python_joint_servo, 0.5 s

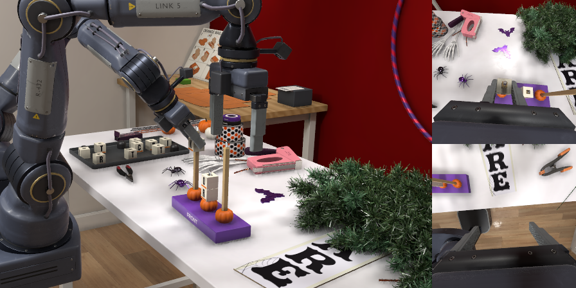R joints -3 1 -36 75 -16 93 -36, 321 -501 302, 0 0 -100, 0 -100 0, 110. L joints -31 45 33 94 -78 64 91, 467 -129 181, 63 -5 -77, -8 -100 0, 29. Torso joints 503. Base. Camera -254 -1316 571, 53 80 -27, 84 -54 3
right.servo_j([-0.047, 0.021, -0.632, 1.305, -0.279, 1.620, -0.626])
right.gripper.move(0.110)
left.servo_j([-0.533, 0.779, 0.578, 1.641, -1.355, 1.122, 1.582])
left.gripper.move(0.029)
torso.move(0.503)
base.move(0.000, 0.000, 0.000)

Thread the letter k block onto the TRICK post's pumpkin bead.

right.servo_j([-0.047, 0.020, -0.632, 1.306, -0.279, 1.619, -0.626])
left.servo_j([-0.537, 0.903, 0.482, 1.740, -1.535, 1.006, 1.806])
left.gripper.move(0.024)
